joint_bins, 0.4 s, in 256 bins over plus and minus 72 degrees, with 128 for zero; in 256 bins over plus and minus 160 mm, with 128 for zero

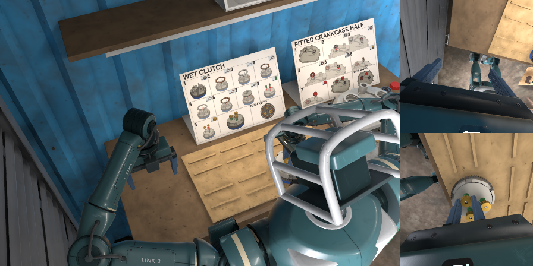R joints 92 47 -93 121 -90 89 164, 380 -163 107, 0 -1 -100, 100 -1 0, 23. L joints 135 68 -98 111 -60 115 -131, 336 320 337, 0 -1 -100, 0 -100 1, 110. Torso joints 391. Base. Camera -271 389 1126, 65 -23 -73, -39 -92 -6

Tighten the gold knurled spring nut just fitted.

130 128 127 128 129 127 121 36 128 127 128 127 128 129 128 255 125 128 128 128
